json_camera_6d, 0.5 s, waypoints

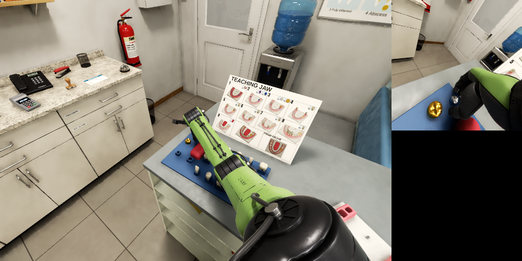R 2 24 919, 1 75 66, 21 -65 73, 36, tips 15 21 124, 23 72 126, 6 72 126, -10 40 66. Base. Head -42 42. Camera 663, 0 -74 -67
{"arm": {"position": [0.002, 0.024, 0.919], "rotation": [-0.977, -0.136, 0.164, 0.213, -0.650, 0.730], "gripper": 0.036, "thumb": [0.015, 0.021, 0.124], "index": [0.023, 0.072, 0.126], "middle": [0.006, 0.072, 0.126], "ring": [-0.010, 0.040, 0.066]}, "base": [0.000, 0.000, 0.000], "head": [-0.732, 0.732]}

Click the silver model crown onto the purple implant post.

{"arm": {"position": [0.001, 0.028, 0.923], "rotation": [-0.977, -0.131, 0.166, 0.211, -0.652, 0.728], "gripper": 0.036, "thumb": [0.015, 0.021, 0.124], "index": [0.023, 0.072, 0.126], "middle": [0.006, 0.072, 0.126], "ring": [-0.010, 0.040, 0.066]}, "base": [0.000, 0.000, 0.000], "head": [-0.729, 0.734]}
